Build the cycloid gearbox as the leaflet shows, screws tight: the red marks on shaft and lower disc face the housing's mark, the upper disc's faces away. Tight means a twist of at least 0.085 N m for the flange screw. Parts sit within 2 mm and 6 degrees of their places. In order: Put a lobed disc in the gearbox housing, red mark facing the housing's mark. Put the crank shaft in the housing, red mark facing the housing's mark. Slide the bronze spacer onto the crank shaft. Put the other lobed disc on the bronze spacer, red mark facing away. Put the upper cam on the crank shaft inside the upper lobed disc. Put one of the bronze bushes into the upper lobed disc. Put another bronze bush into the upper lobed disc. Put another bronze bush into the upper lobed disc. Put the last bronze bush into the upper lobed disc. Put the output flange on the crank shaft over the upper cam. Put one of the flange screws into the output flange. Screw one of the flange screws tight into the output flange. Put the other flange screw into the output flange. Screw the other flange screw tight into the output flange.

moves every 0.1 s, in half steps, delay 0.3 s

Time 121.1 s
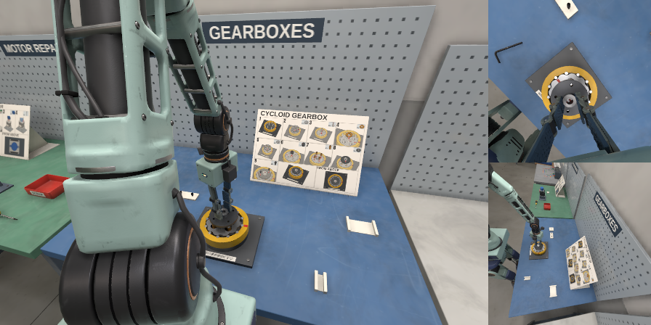C533 R479618374500600500562500578027e467474328

R502506499
hold
hold
hold
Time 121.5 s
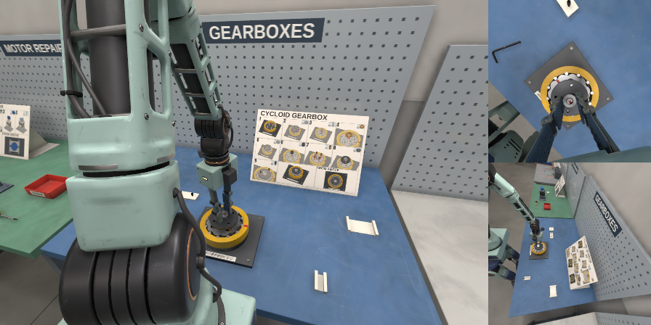C533 R479621374500600500562500578027e468475330

R500500500500498500514
hold
hold
hold
hold
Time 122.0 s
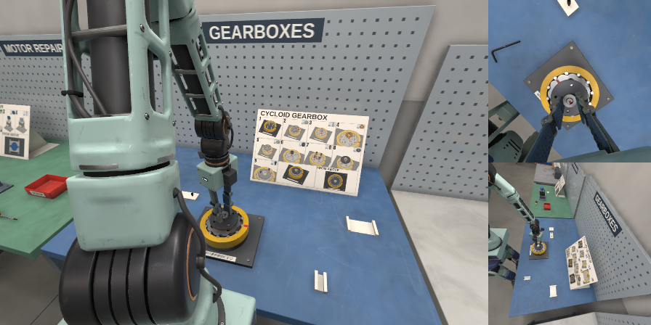C533 R479621373500600500562500579028e468475330

hold
R500490500
R500474500
R490462510500502500483
R472460530500506500500
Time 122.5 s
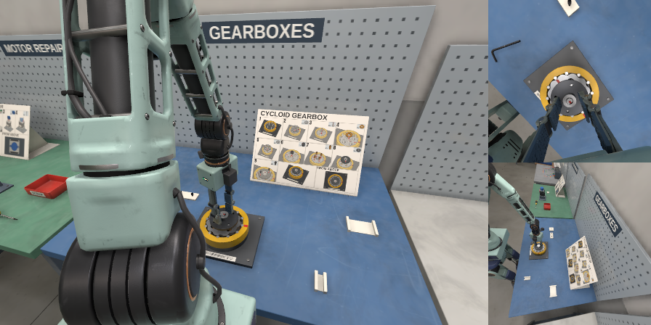C533 R479621373500600500561500579041e468475330

R449470553500514500500
R430486574500528500500
R418496585500536500500
R414500590500536500500e444534549
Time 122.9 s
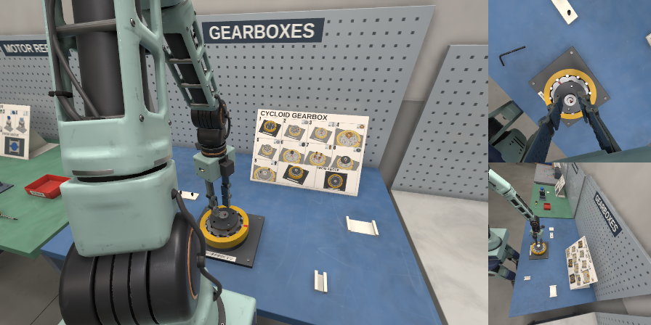C533 R476614376500600500563500578030e466473325

R414502590501534502500e441540549
R413502591501532502500
R413502591501534502500
R413504591503536500500
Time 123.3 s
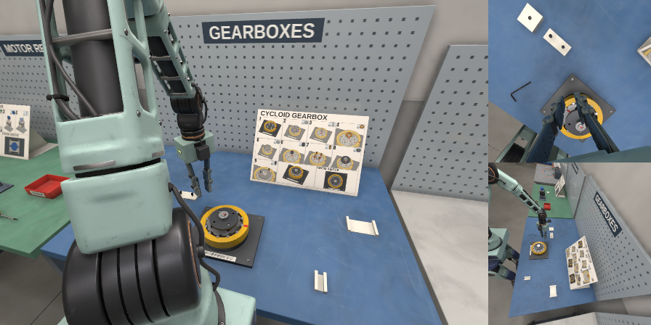C533 R460611394501600500579500561024e456478334

R423514582503532500500
R437530567501524502500
R458548547501514502500
R480562524503506500500
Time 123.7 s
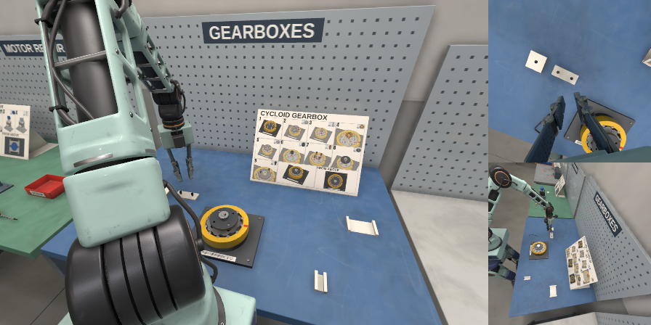C533 R441612414500600500592500538024e444489344

R493560507
R500550500
R503534500
R503520500
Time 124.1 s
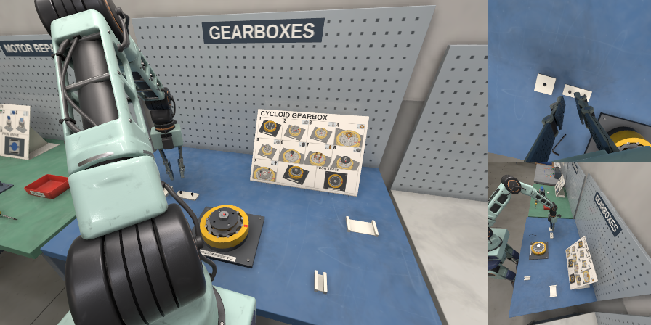C533 R431621425501600499596499527024e438501353

R500512500
R499508498
R500506500
R500502500
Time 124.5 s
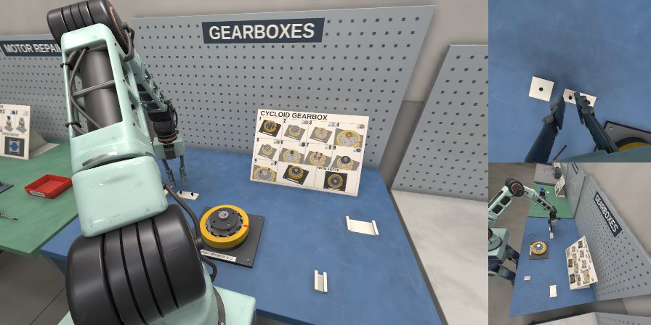C533 R431629425500600500596500527024e437505356

hold
hold
R500510500
R500522500
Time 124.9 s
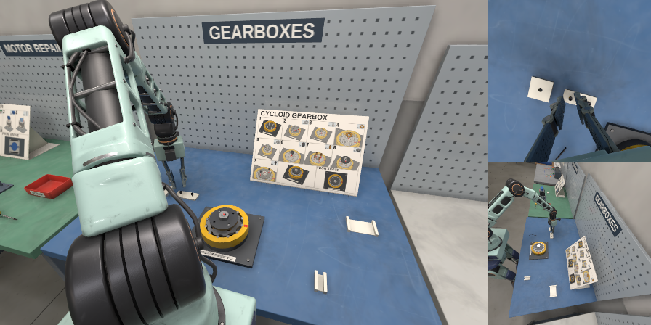C533 R431631425500600501596500527024e437506357

R500526500
R500522500
R500518500
R500512500
R500506500
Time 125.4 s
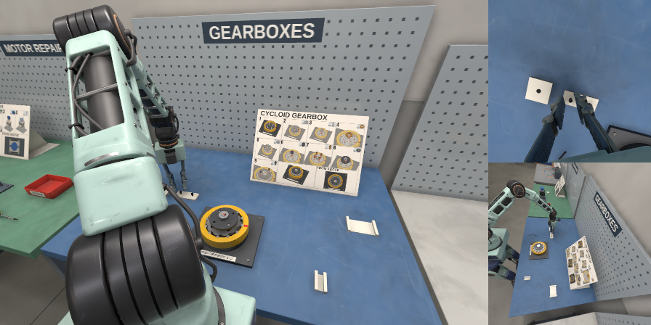C533 R431634425500600500596500527024e437508358

hold
R502500499500500500476
hold
hold
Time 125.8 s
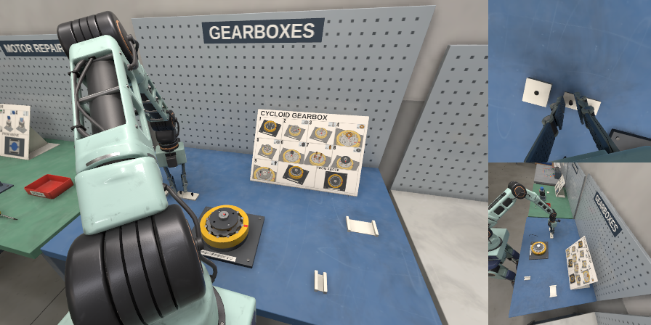C533 R431637425500600501596500527024e437509359

hold
hold
hold
hold
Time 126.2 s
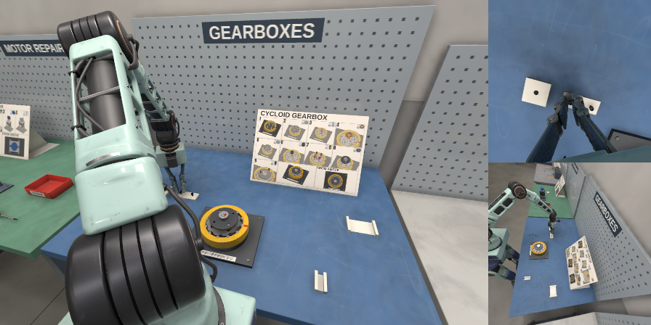C533 R431637425500600501596500527009e437509359

hold
R498488501
R498472501
R500458500
R500448500
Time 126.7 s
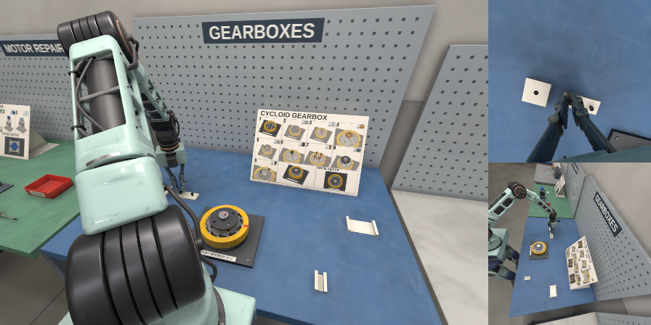C533 R431637425500600501596500527009e437509359

R502424499e502462472
R507406495e506452464
R527408476498506501500e518440456
R555426456498514501500e529436450
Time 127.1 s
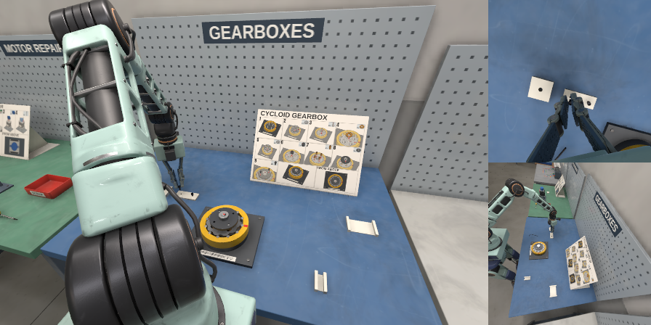C533 R431631425500600501596500527009e438504356

R576458438499518498500
R590484429499520498500
R593498427497522500500
R595500423497524500500
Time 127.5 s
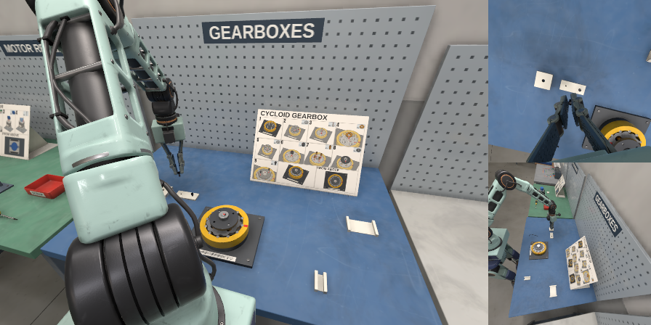C533 R437610420499600501598500522009e441491346

R593500424499522498500
R592500425499522498500
R591500428497522500500
R583500434497522500500
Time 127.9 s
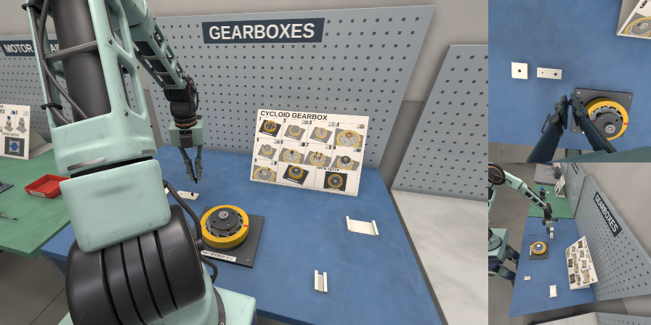C533 R456608404499600501600500506009e450481337

R567502445499520498500
R553506457499516498500
R542514466499510498500
R531522475
